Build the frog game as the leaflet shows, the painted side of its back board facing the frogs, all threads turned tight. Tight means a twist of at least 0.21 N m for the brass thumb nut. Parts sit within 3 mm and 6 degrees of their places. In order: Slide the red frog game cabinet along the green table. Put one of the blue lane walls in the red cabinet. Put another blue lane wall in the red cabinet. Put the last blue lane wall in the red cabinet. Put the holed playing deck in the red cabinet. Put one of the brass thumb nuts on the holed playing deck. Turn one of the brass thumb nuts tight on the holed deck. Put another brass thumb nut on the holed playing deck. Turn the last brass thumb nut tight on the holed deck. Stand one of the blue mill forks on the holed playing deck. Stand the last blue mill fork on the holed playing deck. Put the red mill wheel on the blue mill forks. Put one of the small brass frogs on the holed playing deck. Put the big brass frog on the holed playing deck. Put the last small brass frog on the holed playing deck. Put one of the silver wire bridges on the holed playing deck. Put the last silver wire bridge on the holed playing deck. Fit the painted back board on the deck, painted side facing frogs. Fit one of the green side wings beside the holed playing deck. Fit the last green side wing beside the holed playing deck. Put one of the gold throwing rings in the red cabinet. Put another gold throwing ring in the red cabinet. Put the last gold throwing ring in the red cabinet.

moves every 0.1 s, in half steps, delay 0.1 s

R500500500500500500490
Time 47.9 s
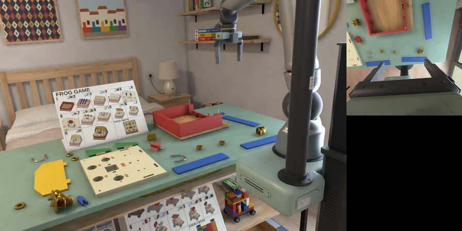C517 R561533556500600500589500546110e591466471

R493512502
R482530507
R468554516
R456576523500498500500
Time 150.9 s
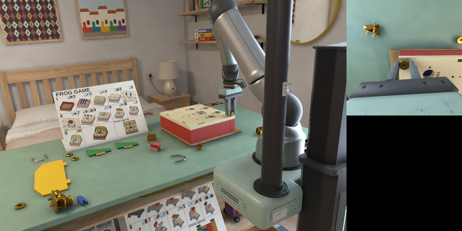C517 R564596562499600500417500444026e544484492

hold
hold
R498500499
R498500499498496499500
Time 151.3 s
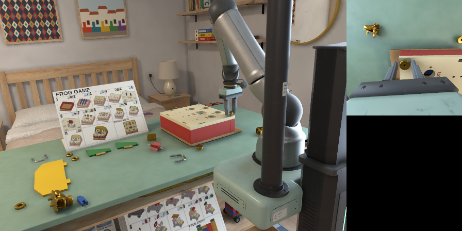C517 R564596562499600500417500444036e544484492

R501500498498462499500
R500500500500420500500
R501500498502400501500
R500500500500394500500
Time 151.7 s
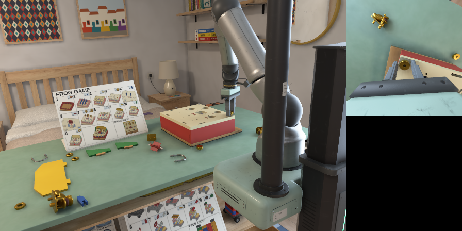C517 R564597562500600500455500411036e549482492

R500500500500394500500
R500500500500394500500
R500500500500394500500
R499498502500396500500
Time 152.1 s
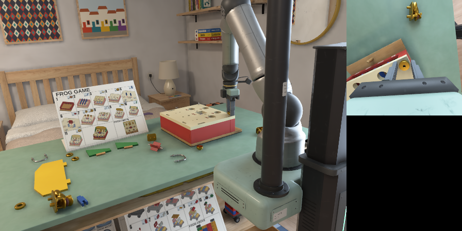C517 R564597562500600500535500406036e556480493

R500498500500396500500
R500500500500394500500
R500500500500394500500
R500500500500396500500
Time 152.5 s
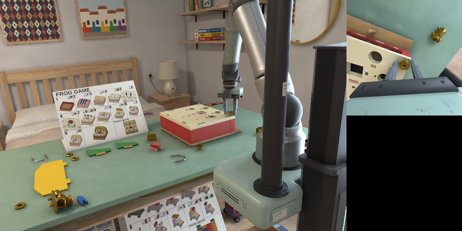C517 R564596562500600500592500461036e563478493

R500500500500394500500
R500500500498394499500
R500500500498394499500
R500500500499394502500
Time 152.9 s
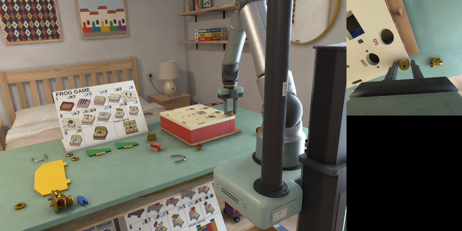C517 R564596562501600500591500541036e569478494

R500500500499396502500
R500500500500396500500
R500500500500394500500
R501500498500394500500
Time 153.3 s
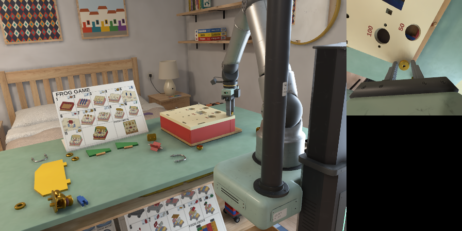C517 R564596562500600500533500594036e575478495

R500500500500396500500
R500500500500396500500
R500500500500394500500e520502503
R500500500500394500500
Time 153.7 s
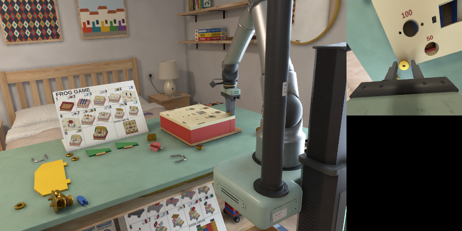C517 R564596562500600500454500589036e580478496

R500500500500396500500
R502500501499398502500
R500500500499430502500
R500502500500474500500
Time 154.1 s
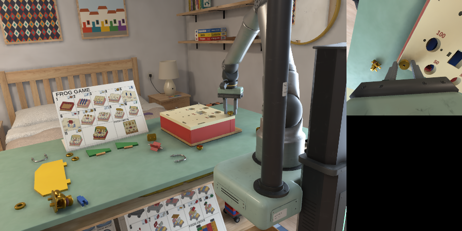C517 R564596562500600500408500539036e585479497

hold
R500500500502500501479
hold
hold
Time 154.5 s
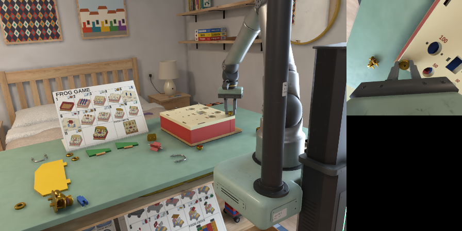C517 R564597562500600500407500536027e586479496

hold
R500500500500504500500
R500500500500538500500
R500500500500580500500
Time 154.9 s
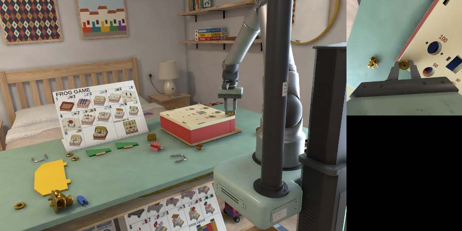C517 R564597562500600500412500548027e585479496

R500500500500600500500
R500500500500604500500
R500500500500606500500
R500500500500606500500
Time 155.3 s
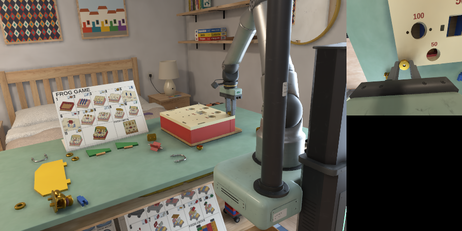C517 R564597562500600500472500596027e579478495

R500500500500606500500
R499500502500606500500
R499500502500606500500
R499500502500606500500
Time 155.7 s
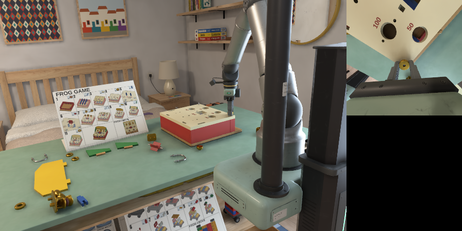C517 R564597561500600500551500586027e573478495

R499500502500606500500
R499500502500604500500
R500500503500604500500
R500500503500606500500
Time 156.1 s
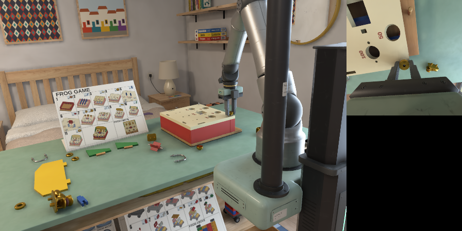C517 R564597561500600500598500522027e567478494

R500500503500606500500
R500500503500606500500
R500500503501606498500
R502500501501606498500e464506496
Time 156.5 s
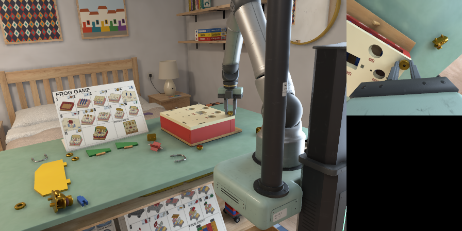C517 R564597561500600499583500444026e561479493

R502500501501606498500
R502500501501606498500
R502500501500604500500
R502500501500606500500
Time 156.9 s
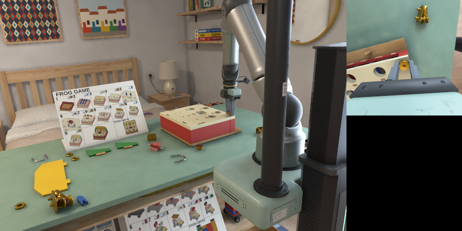C517 R564597562500600500516500401026e554480493

R502500501500606500500
R502500501501604498500
R502500501500606497500
R502500501500604500500
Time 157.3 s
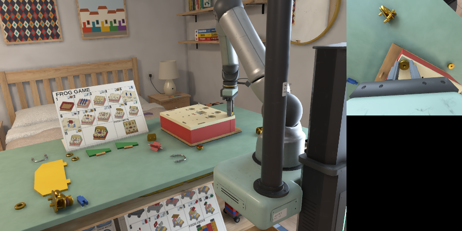C517 R564597562500600500439500421026e546483492

R502500501500568500500
R502500501500526500500
hold
hold
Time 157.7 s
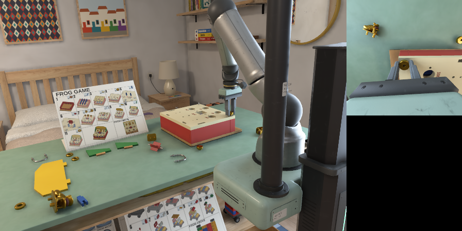C517 R564597562500600500417500444026e543484492

R502500501500498500510
hold
hold
hold
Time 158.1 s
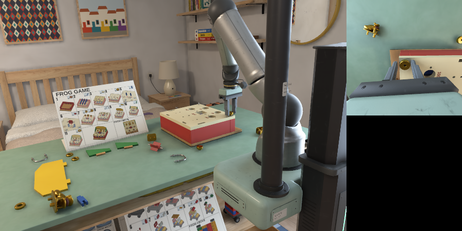C517 R564597562500600500417500444036e543484492

R498500499500482500500
R498500499500442500500
R501500498500408500500
R502500501500394500500
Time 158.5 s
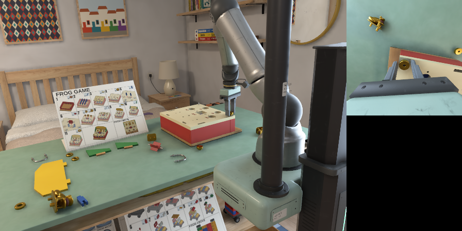C517 R564597562500600500446500416036e547483492

R500500500500394500500
R498500499500394500500
R500500500500394500500
R500500500500396500500
